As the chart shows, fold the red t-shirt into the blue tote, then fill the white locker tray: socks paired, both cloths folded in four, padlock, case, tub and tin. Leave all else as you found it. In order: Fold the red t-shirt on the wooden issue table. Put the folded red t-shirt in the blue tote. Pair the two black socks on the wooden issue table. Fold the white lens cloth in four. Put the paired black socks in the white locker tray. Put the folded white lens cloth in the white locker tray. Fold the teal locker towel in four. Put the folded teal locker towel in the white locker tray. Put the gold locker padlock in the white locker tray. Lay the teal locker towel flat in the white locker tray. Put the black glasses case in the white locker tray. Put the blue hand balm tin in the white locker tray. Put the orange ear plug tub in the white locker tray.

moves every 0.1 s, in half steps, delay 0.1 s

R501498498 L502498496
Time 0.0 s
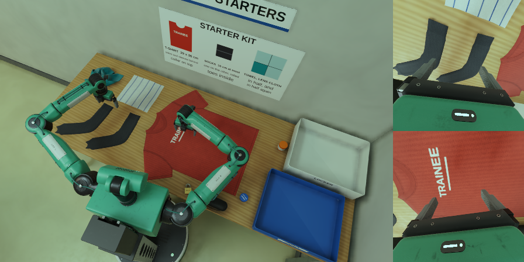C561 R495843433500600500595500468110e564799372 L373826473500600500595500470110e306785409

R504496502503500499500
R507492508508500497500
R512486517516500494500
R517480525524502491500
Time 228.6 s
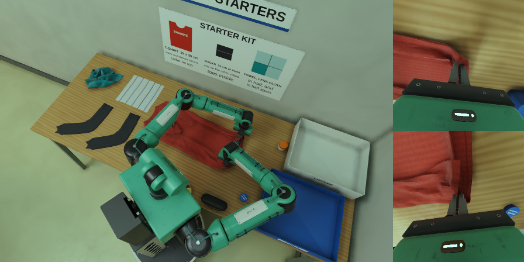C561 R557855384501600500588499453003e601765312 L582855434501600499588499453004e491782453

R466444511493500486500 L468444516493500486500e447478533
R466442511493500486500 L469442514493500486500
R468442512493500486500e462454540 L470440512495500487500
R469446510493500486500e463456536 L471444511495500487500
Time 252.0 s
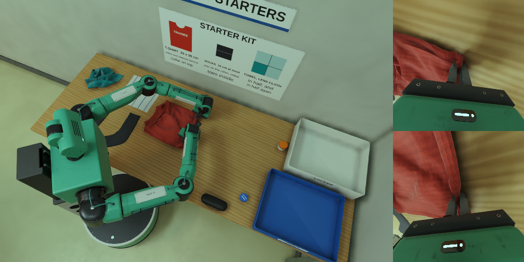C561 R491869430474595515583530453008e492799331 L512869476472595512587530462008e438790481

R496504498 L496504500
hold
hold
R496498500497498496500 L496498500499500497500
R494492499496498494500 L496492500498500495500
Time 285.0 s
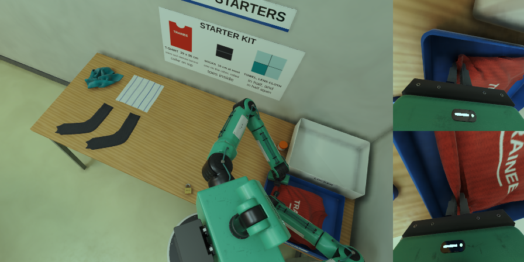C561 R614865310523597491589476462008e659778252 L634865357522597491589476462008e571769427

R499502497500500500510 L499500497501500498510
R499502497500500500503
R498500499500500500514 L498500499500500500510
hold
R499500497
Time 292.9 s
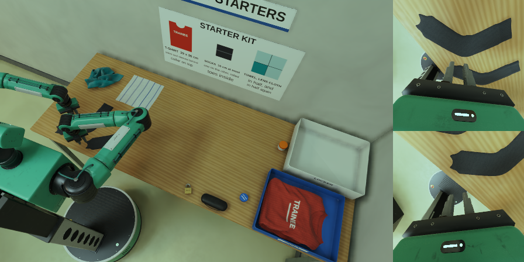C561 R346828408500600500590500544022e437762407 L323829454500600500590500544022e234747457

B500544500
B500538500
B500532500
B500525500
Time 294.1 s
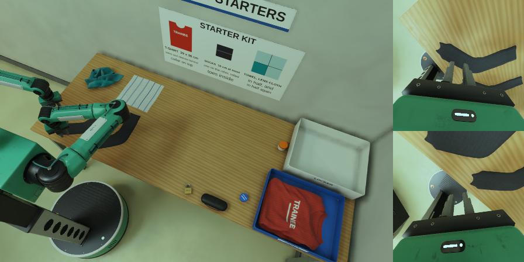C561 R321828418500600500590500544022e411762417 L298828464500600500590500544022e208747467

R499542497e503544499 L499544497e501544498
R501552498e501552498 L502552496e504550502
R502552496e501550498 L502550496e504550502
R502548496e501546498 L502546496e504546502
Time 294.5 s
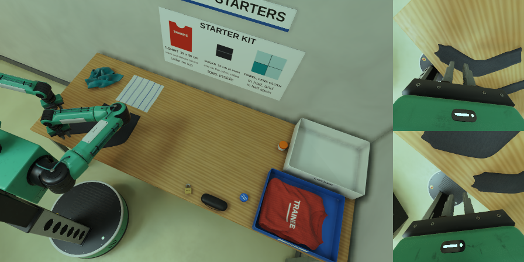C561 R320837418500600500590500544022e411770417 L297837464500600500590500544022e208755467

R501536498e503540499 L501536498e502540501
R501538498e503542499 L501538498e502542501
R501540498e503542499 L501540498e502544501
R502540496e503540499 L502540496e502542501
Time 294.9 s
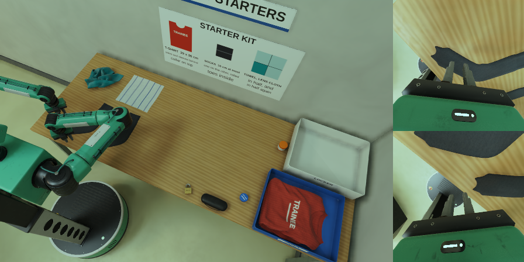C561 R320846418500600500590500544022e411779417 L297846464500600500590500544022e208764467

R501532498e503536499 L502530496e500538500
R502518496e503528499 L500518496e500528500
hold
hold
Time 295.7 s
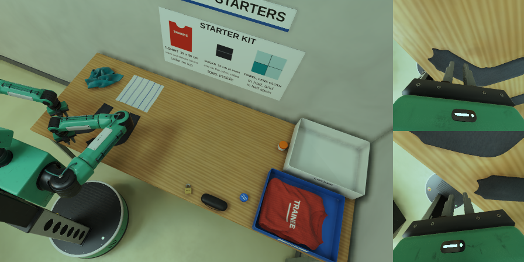C561 R320853418500600500590500544022e411787417 L297853464500600500590500544022e208772467

R519496511500506500500 L506498496500502500500
R540494523500512500503 L510496493500502500503
R560494537500520500500 L513496491500504500500
R573492547500524500500 L516494490500504500500
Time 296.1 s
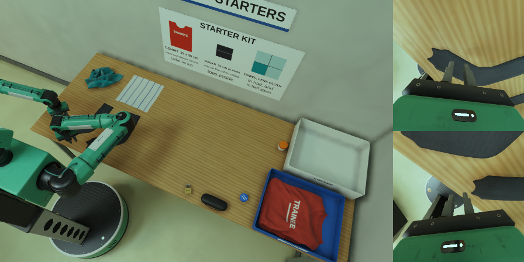C561 R324853421500600500591500540025e415786415 L298853464500600500590500544025e209772467

R577492552500524500500 L517494488500506500500
R577490552500524500500 L517494488
R577490552500526500500e551484462 L517494488500506500500
R577490552503526499503e546484464 L516494490500506500503
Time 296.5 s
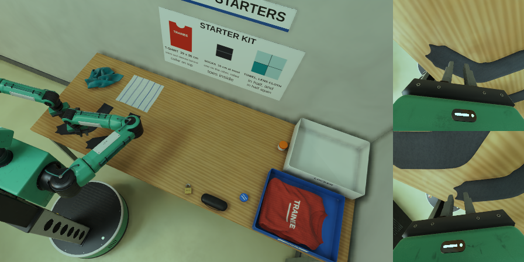C561 R339851431500600499597500524025e427785407 L301852462500600500591500540025e212772468

R577492552503526499500e538488467 L516494490
R576492551500526500500e535490468 L517494488500504500500
R577492552500526500500 L518494486500506500500
R577494552500524500504 L525498479500506500503
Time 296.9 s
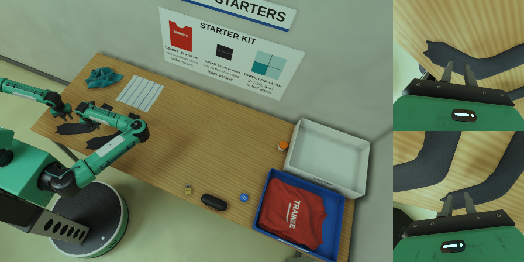C561 R355850442500600500600500505028e436781399 L305851460500600500593500537028e215772470

R575500552501522498500 L538502467500506500500
R575508552501520498500 L551506453500506500500e564502519
R575512552500520500500 L559508444500508500500
R575514552500518500504 L564510437500508500503
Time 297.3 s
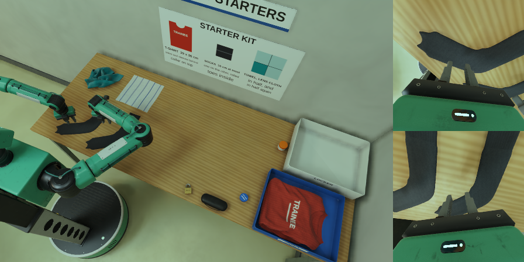C561 R371850453500600499599500489032e440781394 L312852454500600500594500533031e224772472

R573516552500518500500 L567510436500508500500
R572516553503520499500 L567510436500508500500e595516509
R572516553503520499500 L565510436500508500500e595514505
R573514552501518498503 L564510437501508498503e590514500
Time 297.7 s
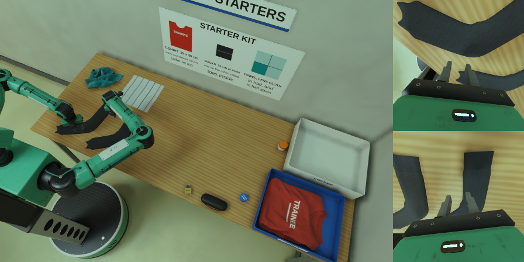C561 R387853465500600499597500475036e442783392 L326854441500600500596501527034e243775475

R571514551500518500500e490504511 L564508439501506498500e590516496
R559512543500516500500 L556508447500506500500e579518492
R545508532501512498500 L539506459e559512492
R524504520 L523504475
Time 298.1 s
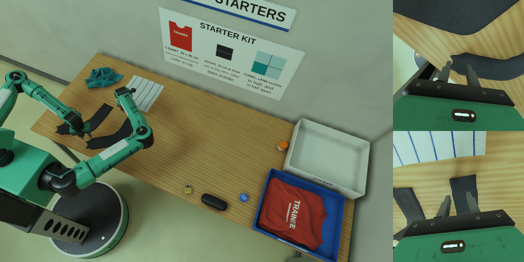C561 R401857475499600499593500463039e441784394 L339856429499600500597500523037e262778474

R507500508503502499500 L507500490501502498500
hold
hold
hold
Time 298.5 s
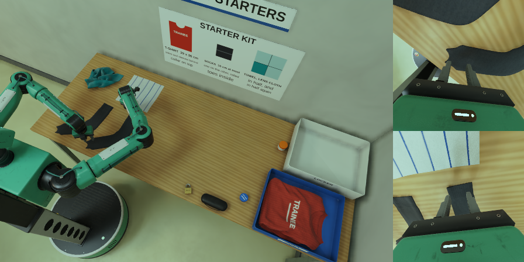C561 R405857478500600500592500460039e440784394 L343857426500600500598500521037e267779474

hold
R498498499
R496498500 L496500500
hold
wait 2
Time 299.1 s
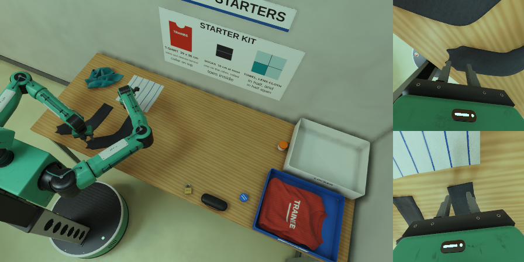C561 R405857478500600500592500460039e440785394 L342857426500600500598500521037e266779474

R499506497 L499506497
R500516496500500500503 L501518498
R500530496 L504532497
R503540495500498500500 L506540496
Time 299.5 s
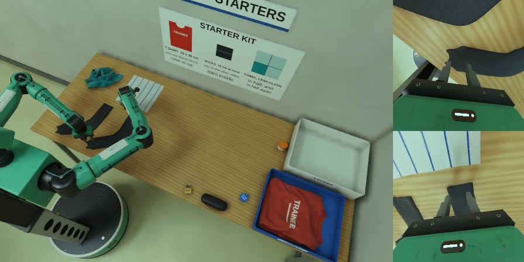C561 R405859478500600500592500460042e440785394 L342859426500600500598500521037e266780474

R503540495 L506540496
R502534496500498500500 L504534497
R499526497 L501528498
R498520499 L498522499
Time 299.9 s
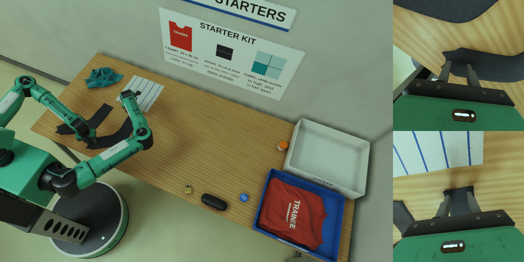C561 R405867477500600500592500461042e439790394 L344867425500600500598500521037e268785473

R498514499 L498514499
R497508496 L499508497
R497504496
L498506499
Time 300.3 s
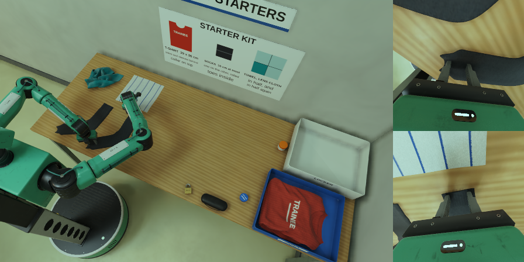C561 R405870477500600500592500461042e439792394 L344870425500600501598500521037e268787472

hold
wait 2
R498504499500500500492 L501506498499500502494
R498504499500500500490 L503506499499500502490
R499504497500500500493 L504506500500500500492
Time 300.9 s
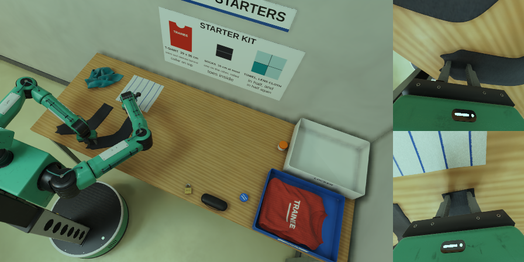C561 R405870477500600500592500461034e439792394 L344870426500600500598500521032e269788472

R499504497499500502490 L504506500498500499490
L506506501
R498504499500500500490 L506506501500500500495
R498504499500500500490 L506506501e510496498
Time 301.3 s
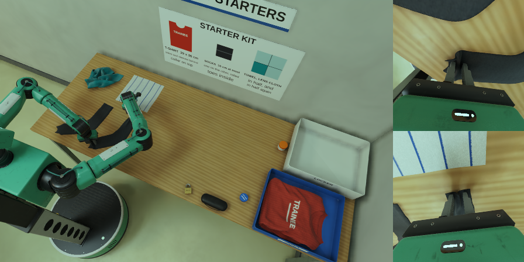C561 R405870477500600500592500461022e439792394 L345870426500600500598500521017e269788472

R499504497500500500496 L504506502500500500496e508500497
L505506503e505502498
R499504497500500500495 L504506500500500500495
L506506501
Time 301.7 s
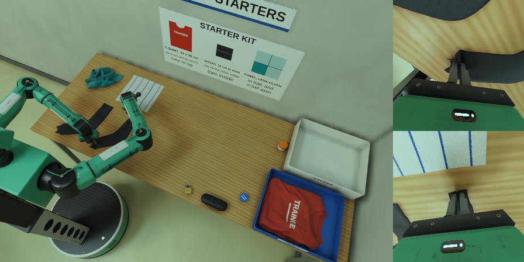C561 R405870477500600500592500461007e439792394 L347870426500600500598500521006e271787472

L506506501
hold
hold
hold
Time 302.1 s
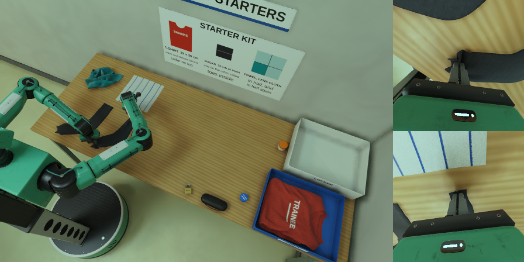C561 R405870477500600500592500462004e439792394 L348870426500600500598500521003e272787472

R499496497 L498498499
R497486496 L497488496
R498470495 L498472495
R496456494 L496458494
R494448493e503474504 L494450493
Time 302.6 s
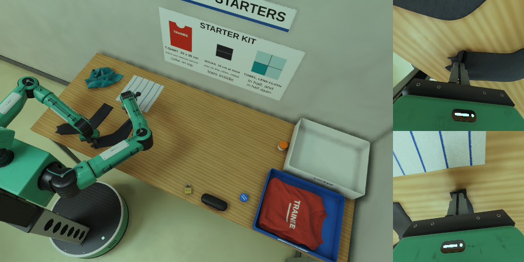C561 R405868477500600500592500461004e440790394 L348868426500600500598500521003e271786472

R490446493e503470504 L489448495
R486444496500502500500 L486446498
R481446498 L483446499500502500500
R478446499498502499500 L478448499
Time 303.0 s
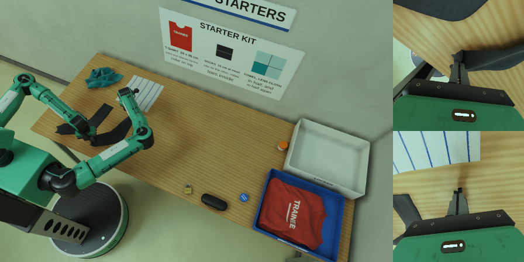C561 R404857476500600500592500461004e441784393 L346857425500600500598500521003e270780473

R474452499 L473454501499502502500
R466464502500504500500 L462466506499502502500e464474507
R455480506 L450480512500504500500e448480507
R448492507500504500500 L440494516500504500500e434492509
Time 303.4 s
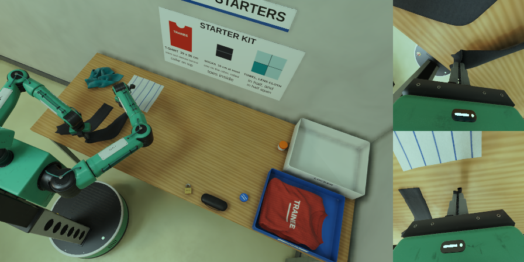C561 R399848476500600500591500459004e440780395 L341848426500600500598500519003e264774474

R446498508500504500500e481500518 L436498519500504500500e431496505
R443498509500504500500e470502530 L436498519500504500500e430494503
R444500507499504502500e468508531 L436500519500504500500
R445496510499504502500e469502528 L436498519500504500500
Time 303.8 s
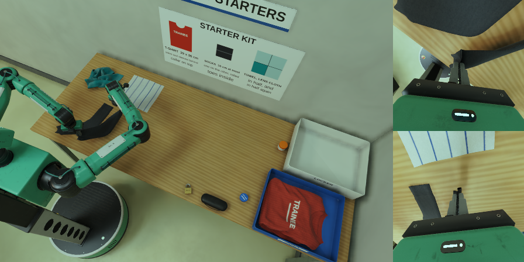C561 R388847478500600500590500457004e436780400 L328847430500600500599500516003e250772475

R446498508500504500500 L437500517499504502500
R446500506500504500500 L437500517499504502500
R446496508500506500500 L436498519502504501500
R446498506 L437498517502504501500
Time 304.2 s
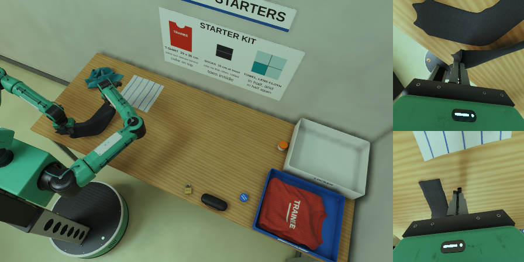C561 R377847480500600500589500454004e429780405 L315847434500600500599500513003e234771474

R448498507502504501500 L442498515500504500500
R460500506 L455498512500504500500
R472498503500502500500 L468500507
R487498499500502500500 L485500504
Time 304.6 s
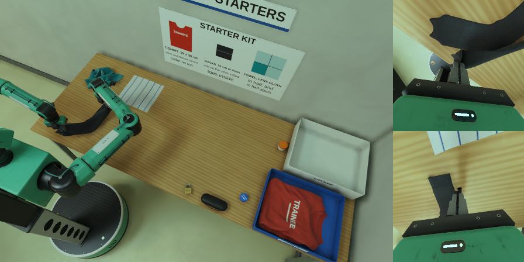C561 R366847482500600500588500452004e423781410 L303847438500600500599500511003e219771471

hold
hold
hold
R501498498
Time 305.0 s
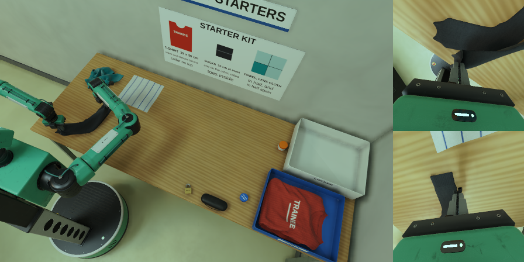C561 R365847483500600500587500451004e422782411 L301847439500600500599500510003e216771470

hold
hold
R504498497 L502498496
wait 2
R499498497
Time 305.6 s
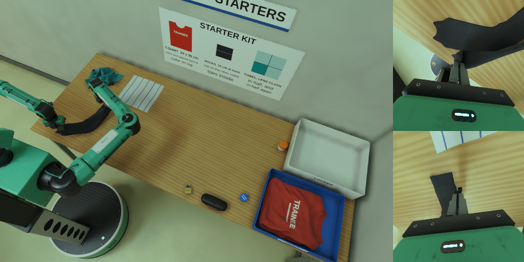C561 R365847483500600500587500451004e423782411 L301847439500600500599500510003e217771470

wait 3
R499504502 L499504502e500496500
R495512506 L495512506
R490522511 L490522511
R488530516e472514518 L488530516
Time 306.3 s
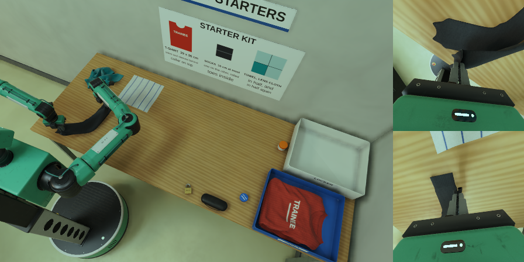C561 R365848484500600500587500451004e422782411 L301849439500600500599500510003e216770470

R486536520e470516517 L486534520
R484536519 L485536522
R484536519 L484536521
R486534520 L486534520
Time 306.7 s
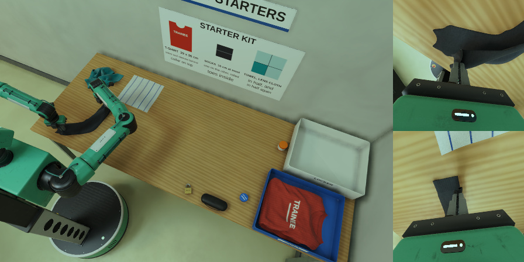C561 R362856488500600500587500451004e416786414 L298856444500600500599500510003e213774469

R487536518 L487534518
R487532518 L489532519
R491528515 L491528515
R491526514 L491526514
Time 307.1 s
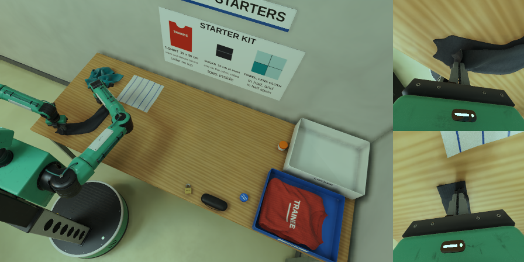C561 R359863492500600500587500451004e410790417 L295863448500600500599500510003e209778467

R492524512 L490522511
R491522509 L491520509
R495516506 L494516508e498504499
R496510503 L497510505e502500501
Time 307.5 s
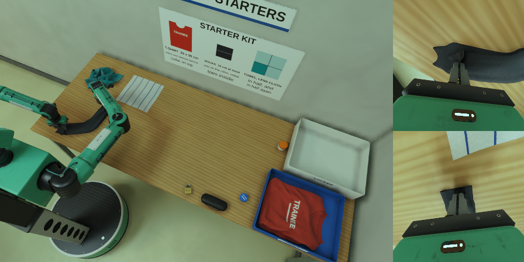C561 R357869495500600500587500451004e405794419 L293868451500600500599500510003e207780466

R499504502 Le504498502
hold
hold
hold
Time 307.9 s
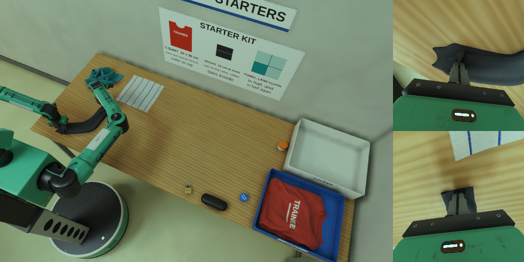C561 R356870496500600500587500451004e404794419 L293870452500600500599500510003e207780466

hold
R501504498500500500510 L496502498500500500510
R501504498500500500516 L493502497500500500515
L491500496
R503502495500500500511 L491500496499500502509
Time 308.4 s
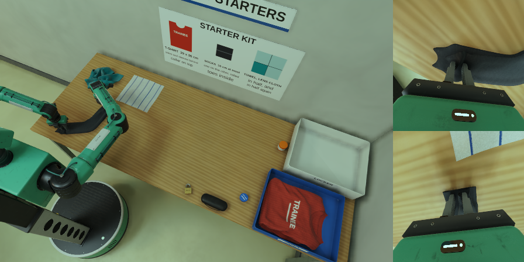C561 R356870497500600500587500452020e403794419 L292870452500600500599500510018e206780466

L491502496
R504504495500500500510 L489502495500500500509
L489500495
L489500495
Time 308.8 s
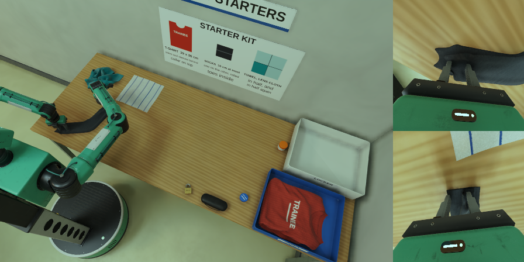C561 R356870496500600500588500452040e403794419 L290870452500600500599500510036e205780465

hold
hold
L499502497
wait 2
R504494497 L499492497
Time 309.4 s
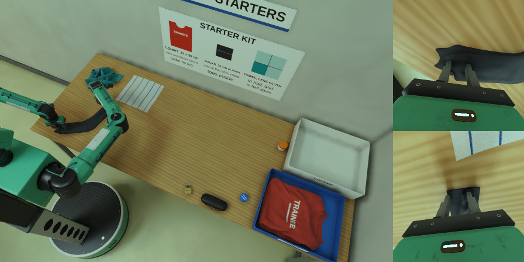C561 R356870496501600500588500452040e403794419 L289870452501600500599499510036e203780464

R504486497 L499484497
R504470495e506482501 L499470497
R508456493e514472498 L500462496499500502504
R518446484500498500500 L498460495
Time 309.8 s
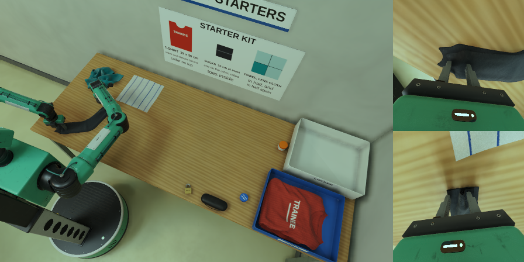C561 R356867496501600500587499452040e404793419 L289867452500600500599500510036e202779464

R530444474499494502500 L496466494500500500508
R541442468500492500500 L494470495
R547440465500492500500 L492474494500500500512
R547442465500492500500 L489476495
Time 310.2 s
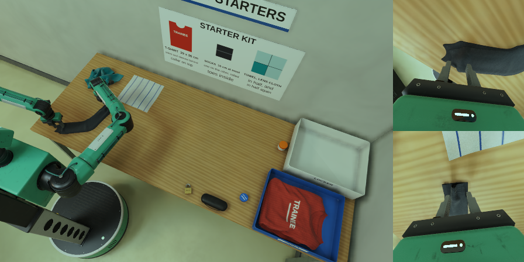C561 R362856492500600500589500454040e413786416 L288860451500600500599500510044e200775463

R546446466500494500500 L490478493502498501500
R538456471500494500500e537474477 L492482494
R525470479 L495486496e496488498
R514484489
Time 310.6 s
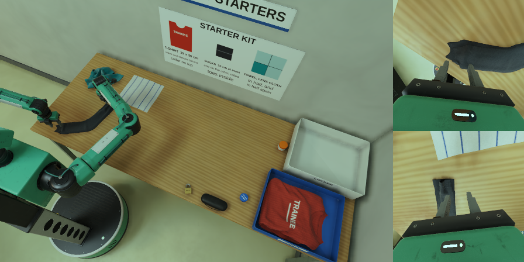C561 R371845486500600500591500459040e424780410 L285855450500600500599500511048e197773461

L501496498500500500503
hold
hold
hold
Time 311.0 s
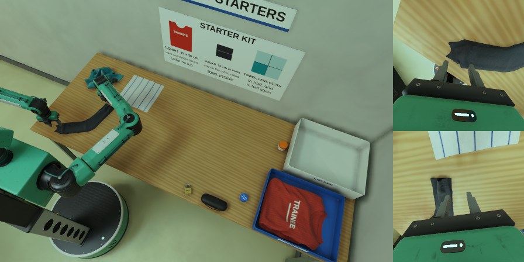C561 R373843485500600500591500459040e425779409 L285855451500600500599500511051e197772461

hold
R510496493 L498504499
R523492489 L497510501501500498503
R540488481 L495518502499498497500
R554486474 L492524503499498497503
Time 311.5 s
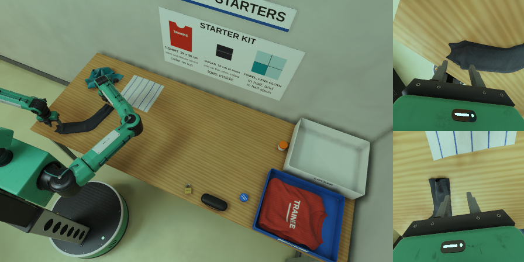C561 R375843483500600500591500459040e427778408 L285856451501600500599499511054e196773460

R562486471 L491528505502498496500
R562486471 L491528505502498496500
R559484472 L490528502502498496500
R557484473 L492526503500498496503
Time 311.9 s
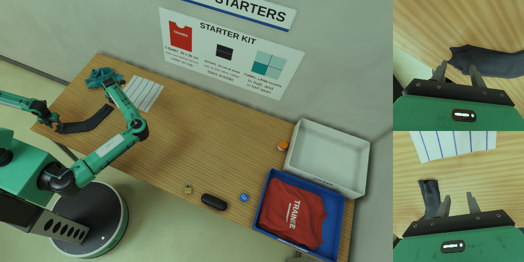C561 R388840478500600500591500459040e435778400 L283862452503600500599497513057e193776459

R548488478e526488472 L492524503
R536490484 L495524502501500498500e500508500
R525492489 L498522499501500498500
R518492491 L500518500
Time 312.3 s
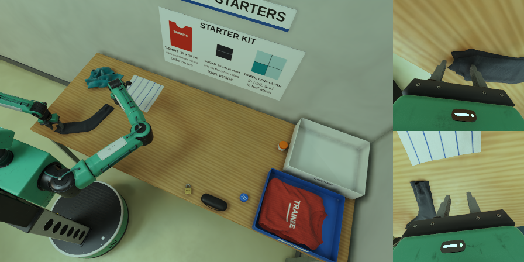C561 R397838474500600500591500459040e441775394 L281868453505600501599495513060e192779457

R512496492 L501516498
R507494494 L501510498
hold
hold
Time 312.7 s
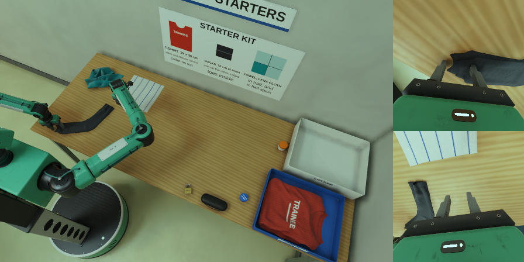C561 R399837473500600500591500459040e443775392 L281870453506600501599494514060e192780458

R501500498
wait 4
R523498489 L505504498501500498490
R545498479 L510504498501500498480
R562498471 L513504500
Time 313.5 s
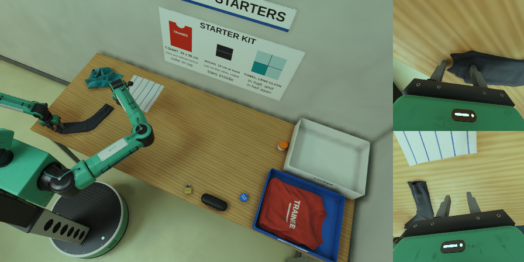C561 R400837472500600500591500459040e444775391 L281870453506600501599494514054e192780458

R564498470 L513504500499500497490
R566498471 L513504500500500496500
R566498471501498498500 L511504501501500494491
R567498469e524496458 L511502501501500494500
